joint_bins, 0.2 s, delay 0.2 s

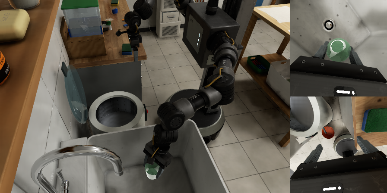R joints 137 -16 -135 79 -35 54 -166, 525 52 376, 0 0 -100, 0 -100 0, 110. L joints 108 62 -122 55 -64 7 120, 566 713 228, 27 19 -94, 57 -82 0, 62. Torso joints 530. Camera 665 1073 1050, -14 -69 -71, -98 20 -1

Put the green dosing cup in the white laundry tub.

128 128 128 129 128 127 128 255 104 122 123 120 154 134 137 137 129
